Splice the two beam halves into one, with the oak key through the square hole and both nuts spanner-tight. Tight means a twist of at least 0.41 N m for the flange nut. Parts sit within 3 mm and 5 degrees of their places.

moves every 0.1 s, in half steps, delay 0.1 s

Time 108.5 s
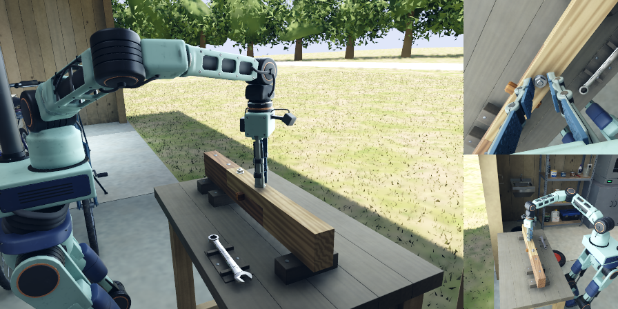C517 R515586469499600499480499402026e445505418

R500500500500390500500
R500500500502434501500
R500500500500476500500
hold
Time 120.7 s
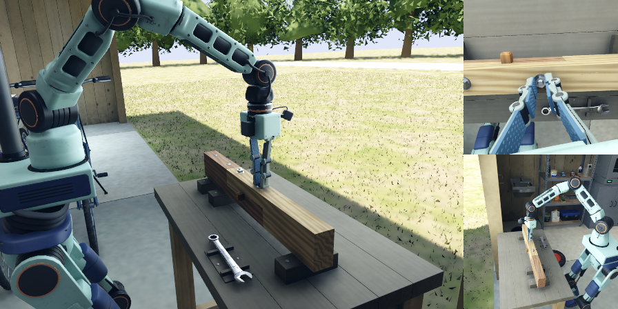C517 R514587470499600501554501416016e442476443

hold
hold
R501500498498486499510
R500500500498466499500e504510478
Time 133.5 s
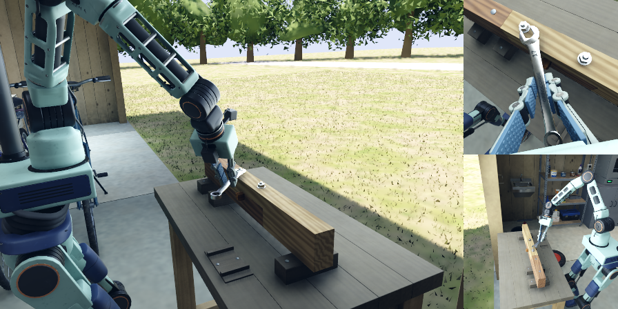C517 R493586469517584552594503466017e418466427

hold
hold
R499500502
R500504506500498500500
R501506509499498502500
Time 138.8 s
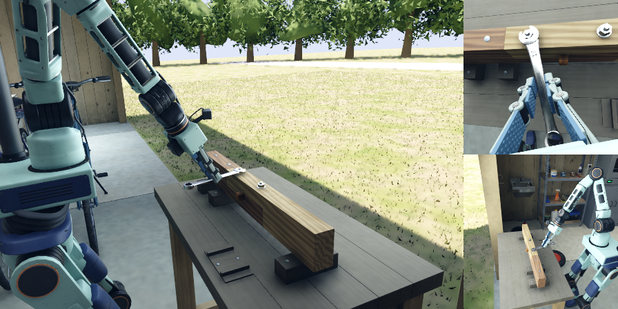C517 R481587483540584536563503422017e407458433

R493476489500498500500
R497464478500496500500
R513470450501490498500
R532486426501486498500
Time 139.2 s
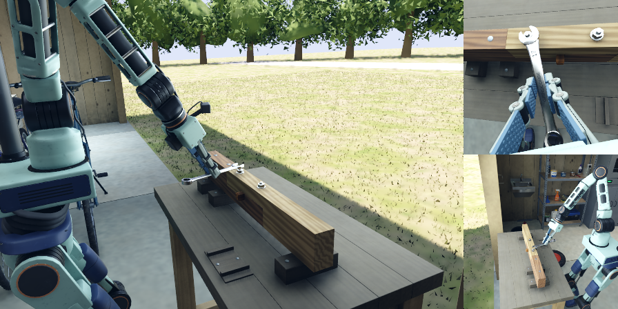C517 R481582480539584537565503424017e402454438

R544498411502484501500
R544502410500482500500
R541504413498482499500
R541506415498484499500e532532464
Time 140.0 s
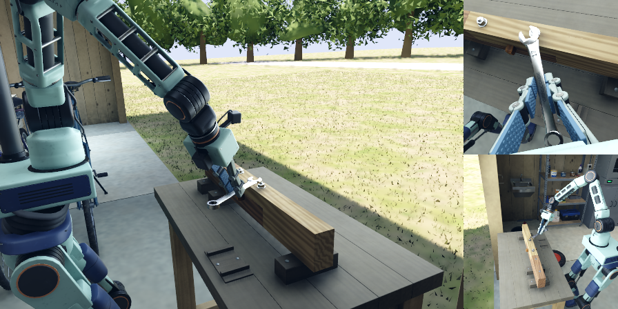C517 R497584445528584546582504442017e411466423

R510510482501496498500
R506508489
hold
hold
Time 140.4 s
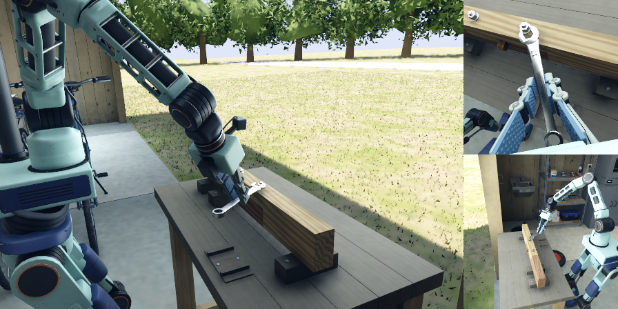C517 R499586441528584547583503444017e414470420

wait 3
R501502503
R503506503500502500500
R502508505
R502506507
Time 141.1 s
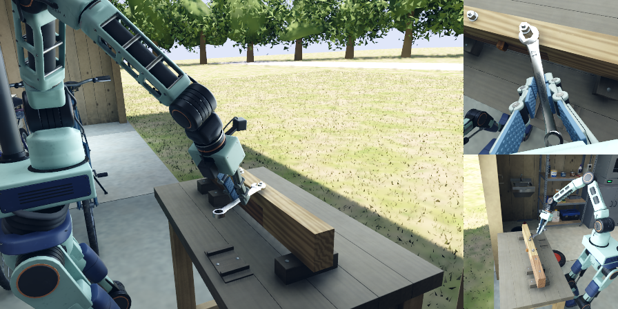C517 R499587442528584546583503444017e414470420

R501502509
R503500510
R503500510
R504500512
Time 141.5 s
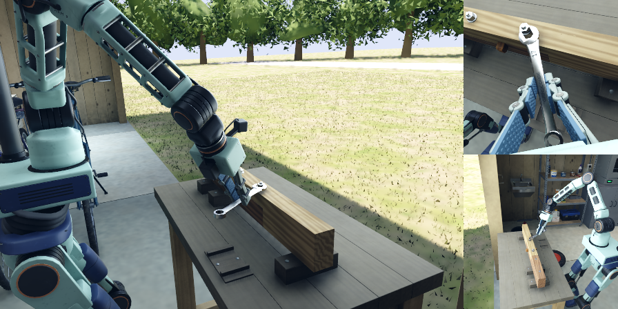C517 R500587443528584546582503444017e415470420

R504500512
R503498510
R503498510
R503500510501500498500
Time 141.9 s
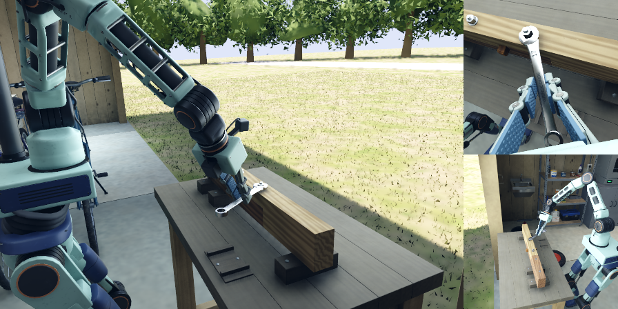C517 R500588446528584546582503444017e416470421

R499500510501504498500
R492500506500510500500
R490498505500512500500
R492498506500512500500
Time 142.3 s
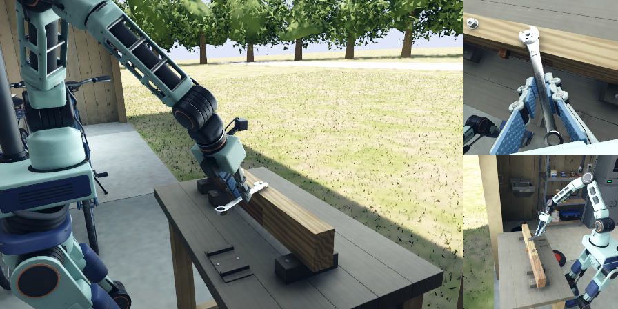C517 R500588448530584545580503441017e415469421

R492498506502510501500
R492498506502510501500
R491498507502512501500
R491498507502512501500
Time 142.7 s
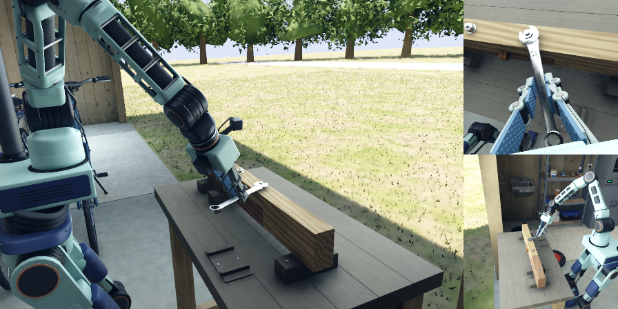C517 R498588449534584542575503434017e412466423

R493498508502510501500
R493498508502510501500
R493498508502512501500
R490498509502512501500
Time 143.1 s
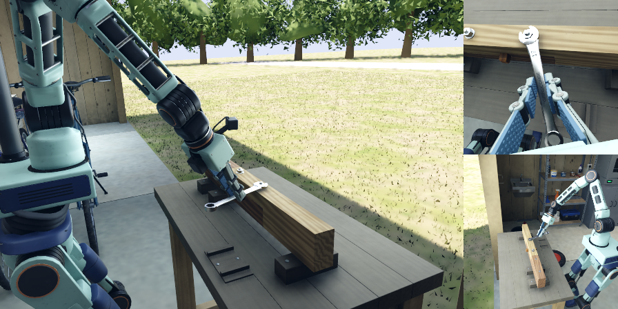C517 R497588450537584539569503428017e410464425

R492500510502512501500
R492500510503512499500
R492498510500512500500
R492498510500510500500
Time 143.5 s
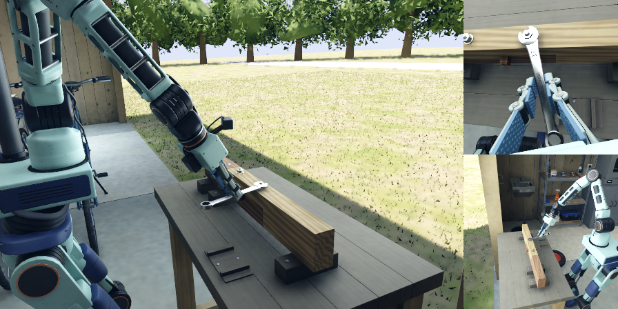C517 R495588452542584536562503422017e408463426

R492498510502510501500
R492500510502512501500
R492500512502512501500
R492500512502512501500
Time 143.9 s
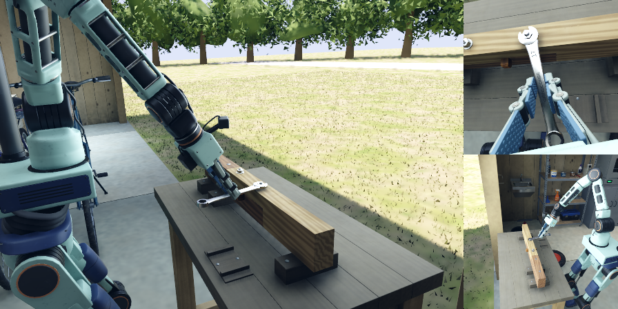C517 R494587454544584532555502417017e407461428

R492500512502512501500
R492500512502512501500
R493500513502512501500
R493500514502512501500
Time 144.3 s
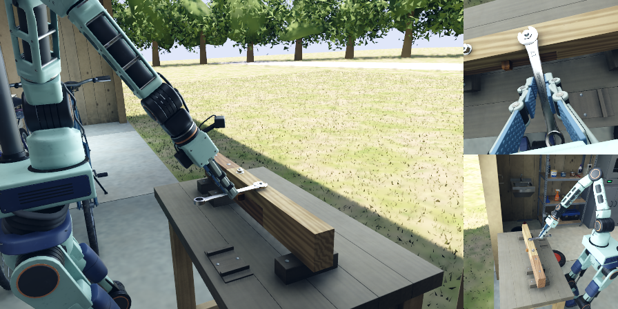C517 R492587456547584528547502412017e405460429

R493500514502512501500
R493500514502512501500
R492500516502512501500
R493500514502510501500
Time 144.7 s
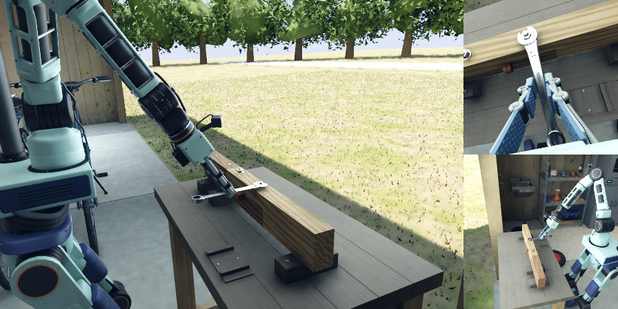C517 R491587457549584523539502408017e404459430

R494500511502506501500
hold
hold
R499500502502494501500
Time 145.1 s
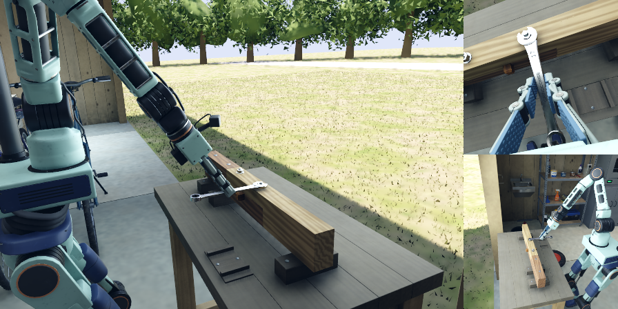C517 R491587458551584521535502406017e404459430

R502498494502486501500
R500496494502488501500
R496490492
R491476490499502497500
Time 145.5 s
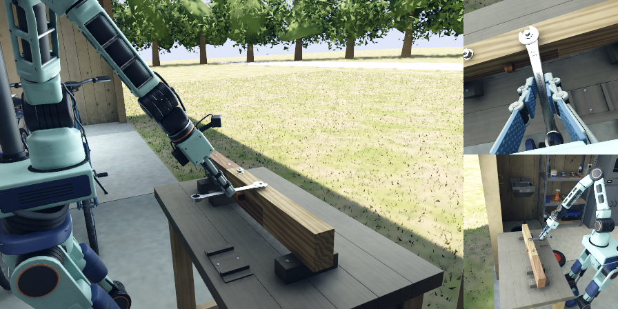C517 R491587458549584525541503409017e404459430

R490462481497510497500
R494466462491534490500
R500482447488556487500
R501508443496566488500
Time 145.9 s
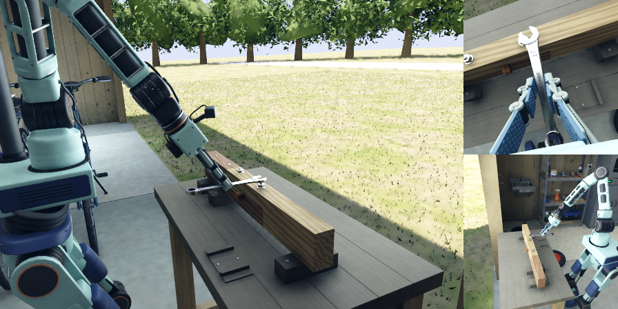C517 R489581453554583516530499405017e397455434

R503532450508568490500
R503550456513570492500
R502560465514572496500
R501566473515570501500
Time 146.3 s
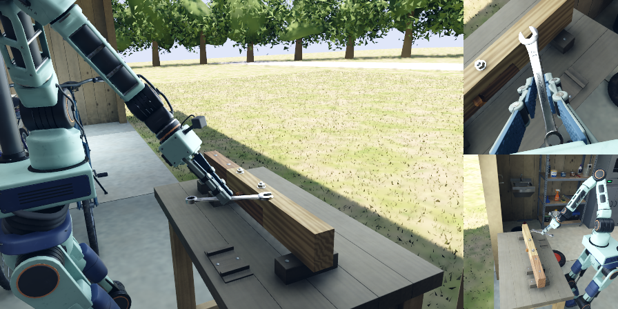C517 R490587442561578487478501402017e400466417

R500572477511572504500
R499570478507570509500e608568502
R500568483502568511500
R498562487499562510500
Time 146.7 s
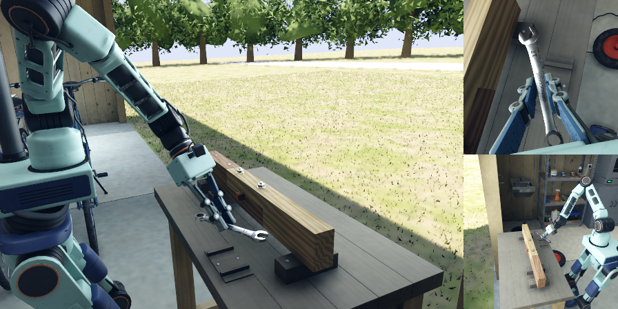C517 R489602437545582465431508428017e420482411

R498554489497550509500
R498544493495532507500
R499534497497514503500
R498524499500506500500
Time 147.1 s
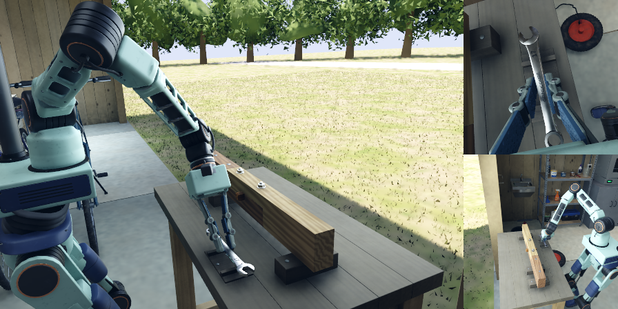C517 R489614434523584451409501458017e437496415

R501512498500502500500
R500506500
hold
hold
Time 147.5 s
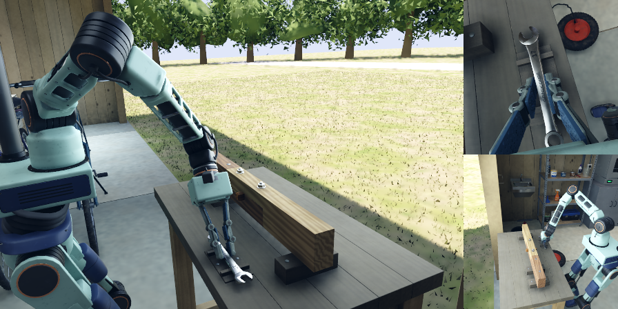C517 R489618434521584449408500461017e440499415

hold
R500500500500500500523
hold
hold
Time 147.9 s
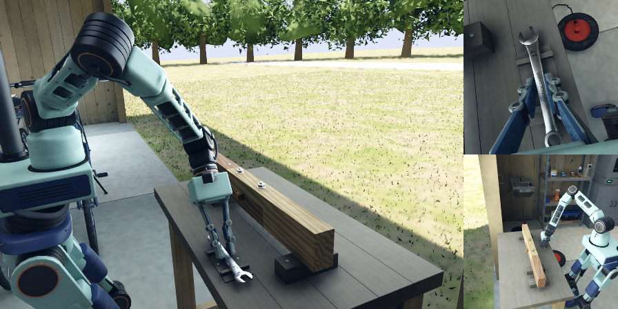C517 R489618434521583449408500461019e440499415

hold
hold
hold
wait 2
R497476508
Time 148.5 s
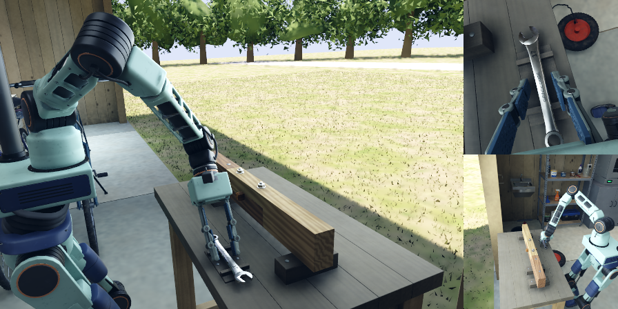C517 R489618434521583449408500461040e440499415

R492450516500500500540
R490424524500500500540
R489408526500500500540
R490408524500500500540
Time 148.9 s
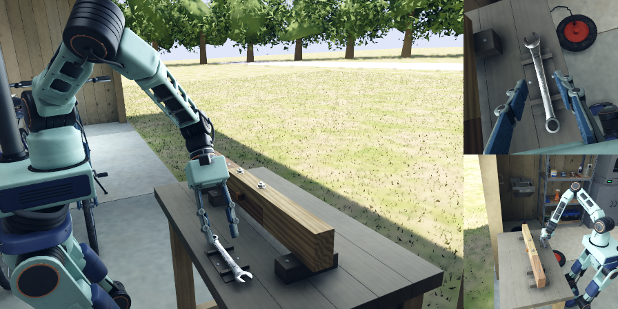C517 R487605438522583449408500461056e437492417

R491420520500500500540
R495436515499500502540
R496454511499502502540
R498472506500502500533
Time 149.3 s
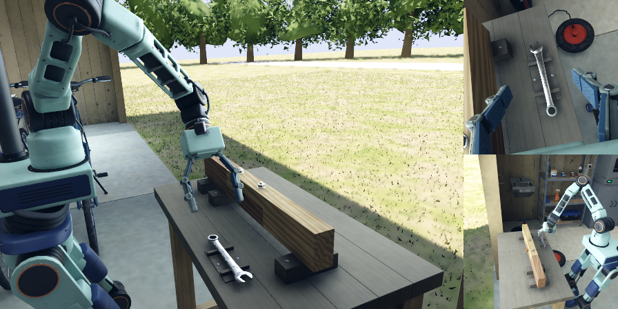C517 R485589442522584449408500461112e428479421

R499482504
hold
hold
hold
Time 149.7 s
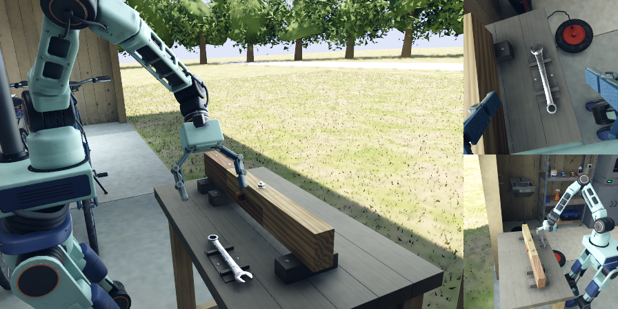C517 R485586443521583449408500461138e426476422

hold
hold
hold
hold
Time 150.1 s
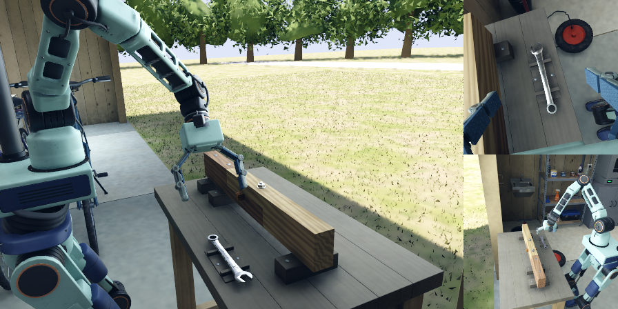C517 R485586443521583449408500461138e426476422

hold
hold
hold
hold
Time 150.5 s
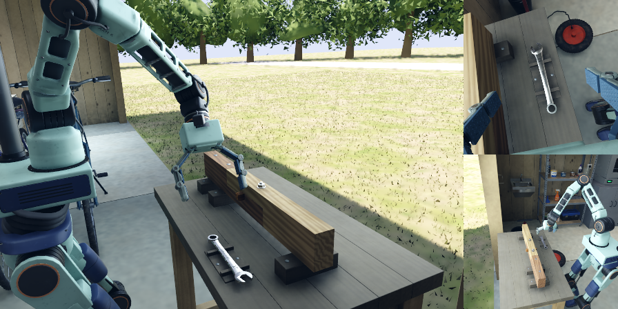C517 R485586443521583449408500461138e426476422

done
